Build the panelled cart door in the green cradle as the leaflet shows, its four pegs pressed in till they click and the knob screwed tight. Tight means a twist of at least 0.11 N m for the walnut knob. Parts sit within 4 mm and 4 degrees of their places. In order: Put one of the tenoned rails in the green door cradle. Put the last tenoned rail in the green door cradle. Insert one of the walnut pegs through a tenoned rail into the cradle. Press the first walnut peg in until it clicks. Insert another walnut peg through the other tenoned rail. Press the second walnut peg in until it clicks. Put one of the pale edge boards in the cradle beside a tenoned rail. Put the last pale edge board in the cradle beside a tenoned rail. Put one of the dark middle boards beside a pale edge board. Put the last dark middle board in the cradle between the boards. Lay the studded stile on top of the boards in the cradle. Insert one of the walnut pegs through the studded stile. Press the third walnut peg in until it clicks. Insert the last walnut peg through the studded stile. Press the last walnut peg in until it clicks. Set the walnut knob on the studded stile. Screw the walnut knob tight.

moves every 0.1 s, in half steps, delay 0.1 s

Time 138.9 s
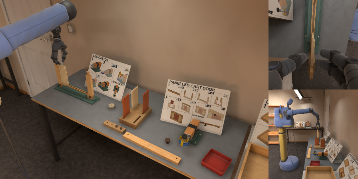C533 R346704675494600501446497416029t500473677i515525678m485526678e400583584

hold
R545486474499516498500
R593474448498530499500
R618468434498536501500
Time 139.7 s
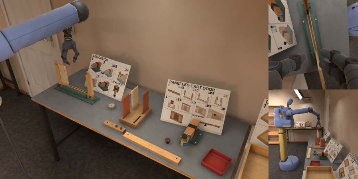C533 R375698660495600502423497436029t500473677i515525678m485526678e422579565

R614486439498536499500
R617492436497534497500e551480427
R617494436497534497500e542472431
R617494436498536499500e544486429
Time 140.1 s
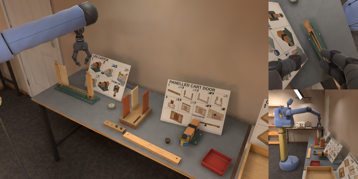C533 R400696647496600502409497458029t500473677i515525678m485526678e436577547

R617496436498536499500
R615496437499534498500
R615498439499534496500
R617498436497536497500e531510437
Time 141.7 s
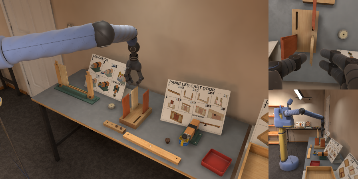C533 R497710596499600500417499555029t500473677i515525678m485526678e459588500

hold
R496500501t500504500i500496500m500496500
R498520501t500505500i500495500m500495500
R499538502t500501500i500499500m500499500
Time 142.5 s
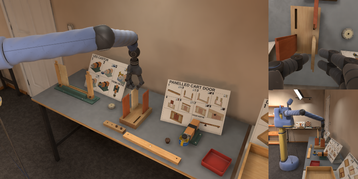C533 R498720596500600499417500555019t500479676i515521678m485521678e459593503

R496526501t500499501i500500501m500500501
Rm500502501
hold
Ri500502500
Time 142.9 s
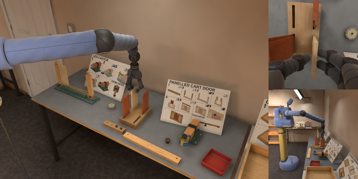C533 R498727597500600500417501555016t500480676i515519678m485519678e459597504

hold
hold
Rt500505500i500495500m500495500
Ri500495500
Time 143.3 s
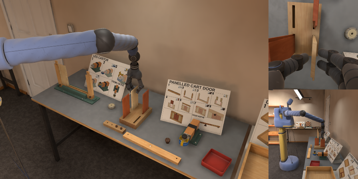C533 R498727597500600500417501555019t500479677i515520678m485520678e459597504

Rt500505500
Rt500505500i500495500m500495500
Rt500505500i500495500m500495500
Rt500505500i500495500m500495500
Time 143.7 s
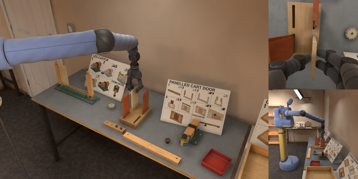C533 R498727597500600500417501555008t500484677i515515678m485515678e459597504

Rt500505498i500497499m500497499
Rt500514493i500491495m500491495
Rt500521488i500484492m500484492
Rt500522488i500483492m500483492
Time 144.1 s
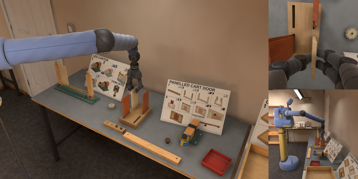C533 R498727597500600500417501555004t500487676i515513678m485513678e459597504

Ri500482492m500482492
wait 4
R498494499
hold
hold
R496490501
R498466501
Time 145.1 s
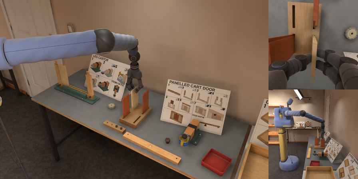C533 R498726597500600500417500555003t500488676i515513678m485513677e459597504

R498438499500498500500e497472505
R497414497500496500500e499458496
R496400499500492500500e497452497
R496382499498486501500e494446500
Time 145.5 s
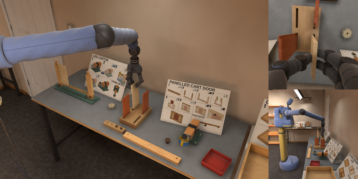C533 R498713597501600500415500553003t500488676i515513678m485513677e459591502

R498366501498480501500e491438505
R496360501499476502500e488434503
R496358501499474502500e486434508
R494358502498476501500e483432511
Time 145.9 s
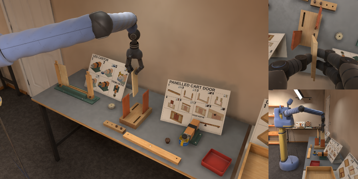C533 R498682597500600501407500537003t500488676i515513678m485513677e457573498

R490358503498476501500
R474360510499472502500
R456370519497470503500e467424530
R429386534496468501500e452398543
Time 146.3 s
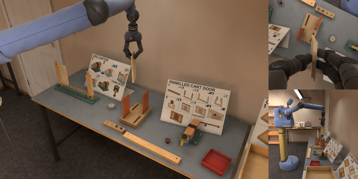C533 R495657598499600501402499521003t500488676i515513678m485513677e455562497

R407404544498466501500e440382545
R387432550498468501500e444406544
R379458550498472501500e461446543
R376480553499474502500e473476543
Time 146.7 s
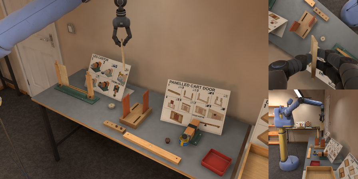C533 R474640608500600499400499498003t500488676i515513678m485513677e444539503

R377492555499474504500e478490546
R375498556501476502500e477494550
R373498556501476502500e474494554
R369498557501476502500e471494558
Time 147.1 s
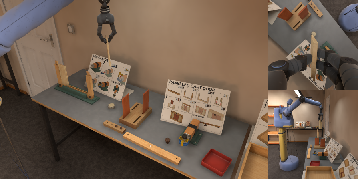C533 R449639620499600499402499479003t500488676i515513678m485513677e438533512

R367496558501476502500e469496563
R371498557499476502500e465498566
R373504556499474504500e464502569
R377520555501472504500e465508571
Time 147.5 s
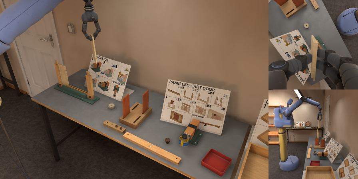C533 R422639632499600498408498462003t500488676i515513678m485513677e430531525

R384540551501472502500e466518570
R402564541501470502500e476534567
R420586534501470504500e493558562
R446608522501470504500e508574554
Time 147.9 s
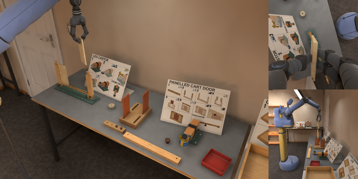C533 R399650642498600497418497443003t500488676i515513678m485513677e423533539

R466624512501472502500e512578547
R483630505502474501500e513578538
R492634500502476501500e512578534
R497634497502476501500e510578533
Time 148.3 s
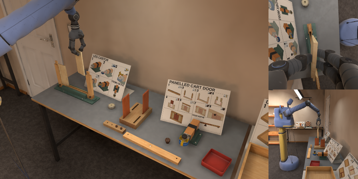C533 R393677646497600496432496427003t500488676i515513678m485513677e423548550

R499634496502476501500
R499624498502480499500
R499608498502486499500
R499568498
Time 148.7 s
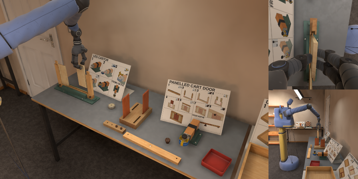C533 R393705646497600496444495417003t500488676i515513678m485513677e424563557

R499526498502498499500
hold
R497494497
hold
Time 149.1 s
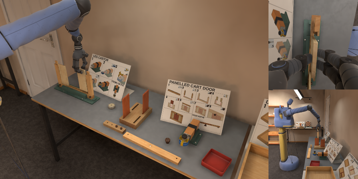C533 R393711645498600496446495416003t500488676i515513678m485513677e425569559

Rt500520490
hold
R500500500
hold
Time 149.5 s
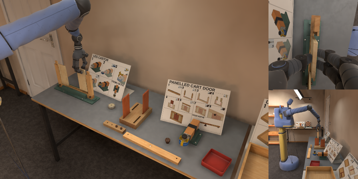C533 R393711645498600496446496416003t500488676i515513678m485513677e425570559

hold
hold
hold
R496500499
R496504499e506524500
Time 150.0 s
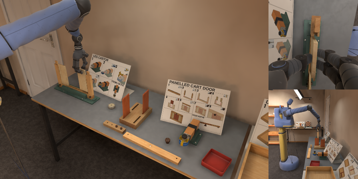C533 R393711645498600496445496416003t500488676i515513678m485513677e425570559

R496506499e513536496
R498506499
R497506497
R498506499
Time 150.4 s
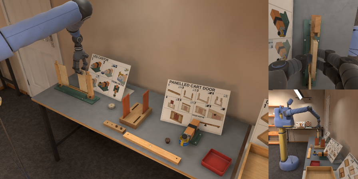C533 R393713645497600496445496416003t500488676i515513678m485513677e427574558

R496508499
R498508499
R498508499
R498506499
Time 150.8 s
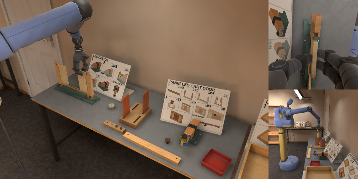C533 R393716645498600496445496416003t500488676i515513678m485513677e427576559

R498502499
hold
hold
hold
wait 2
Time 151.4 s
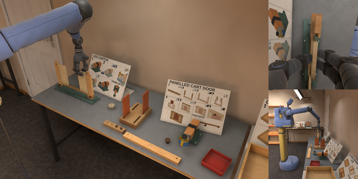C533 R393716645498600496445496416003t500488676i515513678m485513677e427576559

R496496499
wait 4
R496496499498504494500
R495496497498506492500
R497496497
R501496496499502498500
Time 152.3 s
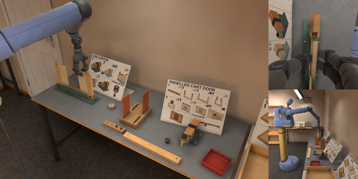C533 R393716645500600496443497418003t500488676i515513678m485513677e426576560

R503496497498498501500
R504496499498494501500
R504496499498492501500
R501496498498494501500
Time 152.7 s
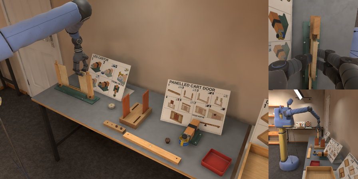C533 R394716644500600495445496417003t500488676i515513678m485513677e426576560

R499496496499500498500
R499498496501506498500
R500498494501508498500
R502496493502506499500
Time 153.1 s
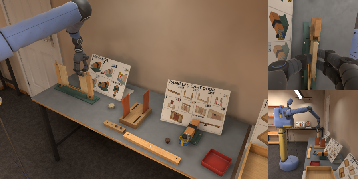C533 R395716644501600495445496416003t500488676i515513678m485513677e426575560

R503496495500500500500
R503496497498494501500
R502498499498494501500
R501500498
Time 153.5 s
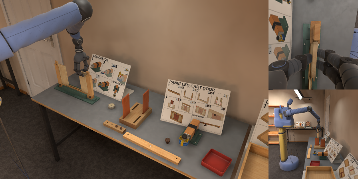C533 R396716643501600495445496417003t500488676i515513678m485513677e427575559

R503502495
R503500495499502498500
hold
R498498499
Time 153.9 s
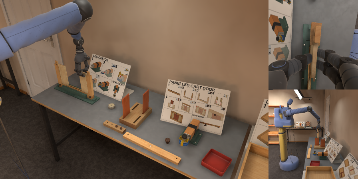C533 R397717643501600494445496416003t500488676i515513678m485513677e427576558

hold
hold
R498496499500500500500t500512495i500488495m500489496
Rt500502499i500498499m500498499
R498494499t500499500i500501500m500501500
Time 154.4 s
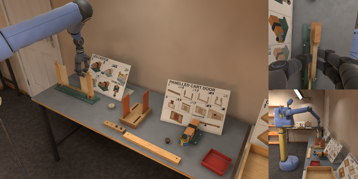C533 R397717642500600494445496417003t500487676i515513678m485513677e427576558

Rt500498500i500503500m500503500
R496494499t500497500i500503500m500503500
R496490499t500494500i500506500m500506500
R496472499t500489500i500509500m500510500
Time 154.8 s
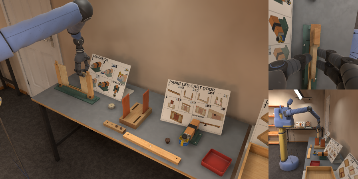C533 R397716642500600494445496417010t500484676i515516678m485516678e427576558

R498454499i500508500m500508500
R498444499
R498446499e496470495
R498466499t500499500
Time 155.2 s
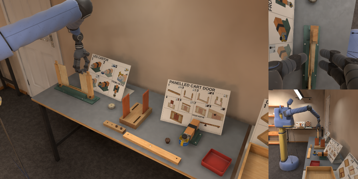C533 R397707642501600495445496416028t500474676i515525678m485525678e428571556

hold
hold
R498498501
R503490495500504500500
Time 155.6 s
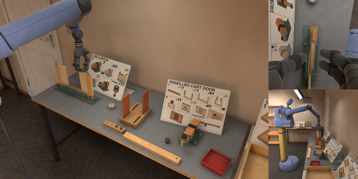C533 R397705642501600494445496417029t500473676i515525678m485525678e427568556

R528460473502520499500
R558426448501536498500
R576410432501544498500e551460410
R579414429502546499500e548464407
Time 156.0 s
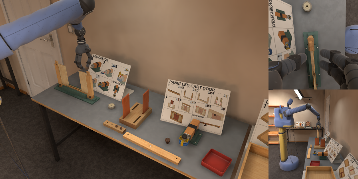C533 R408693633500600496428497431029t500473676i515525678m485525678e436562542

R585430427500548500500e549478404
R590446423499548498500e547490405
R594466422499548498500e545502405
R599480417499546498500e544510402
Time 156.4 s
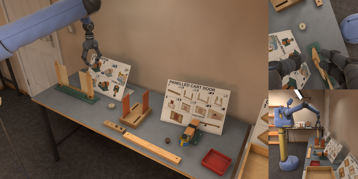C533 R425682619500600497410498456029t500473676i515525678m485525678e444558525

R598492415499546498500e541518405
R599498412499546498500e536520408
R598506415499546498500e532524409
R597516417501546498500e528530417
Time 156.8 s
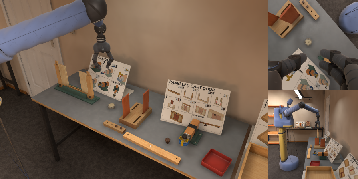C533 R450681599499600498400499493029t500473676i515525678m485525678e454561497

R591536421501548498500e526540419
R586554425501550498500e524550433
R578574431499548498500e522560446
R571586437501546498500e518560455
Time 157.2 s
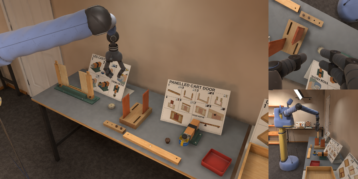C533 R469693583499600499404499529029t500473676i515525678m485525678e460571482

R567594438501546498500e515560460
R561586445501542496500
R534552465501526498500
R509516489
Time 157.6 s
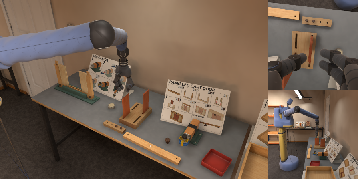C533 R481710572499600499416500554029t500473676i515525678m485525678e462579476

R496496501501500498500
hold
R496498499t500504500i500496500m500497500
R498516501t500505500i500495500m500496500
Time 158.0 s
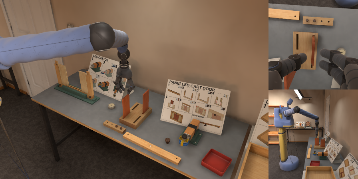C533 R482711572500600500417500555029t500473676i515525678m485525678e462581474

R499536502i500496500e503532512
R497546503t500505499i500496499m500496500e505546509
R499548502t500501500i500499500m500499500e504548513
R499546502e502534514
